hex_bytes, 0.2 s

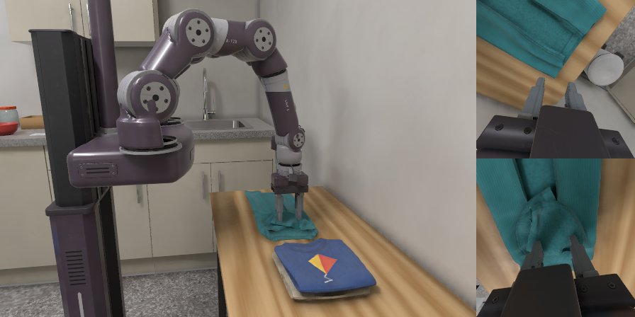R 140 384 898, 1 100 -1, 99 -1 14, 45. L 162 329 1190, 0 100 0, -46 0 89, 36. Base. Camera 421, 0 23 97, 100 1 0

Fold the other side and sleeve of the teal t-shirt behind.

7F68098A080080080084A8008008008008008009C9800800800
